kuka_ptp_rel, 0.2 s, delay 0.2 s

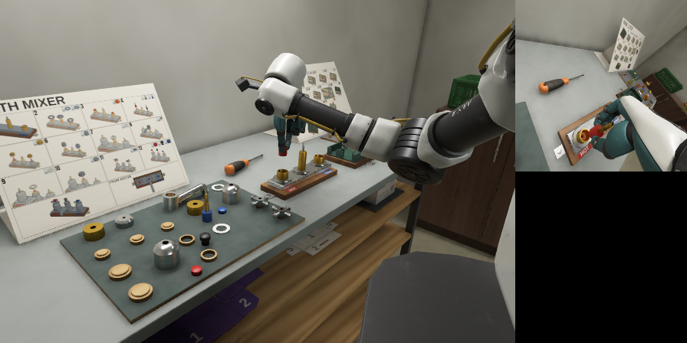R joints 19 50 89 13 -98 73, 424 -616 132, 0 0 -100, 14 -99 0, 15, tips 15 30 124, 24 61 126, 6 61 125, -10 43 56, -22 42 51. Torso joints 352. Base. Camera 165 221 434, 34 -85 -39, -93 -37 2

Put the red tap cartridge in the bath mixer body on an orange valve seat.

PTP_REL {A1 0.02, A2 -0.06, A3 -0.11, A4 -0.05, A5 0.08, A6 -0.03}
GRIP(0.5)
